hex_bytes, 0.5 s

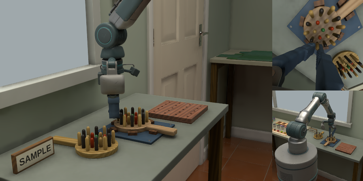R -75 326 992, 0 100 -1, 6 -1 -100, 8. Base. Camera 1200, 0 25 97, 100 2 0

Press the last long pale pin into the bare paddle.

7FA7FF885800800800FEA800800800
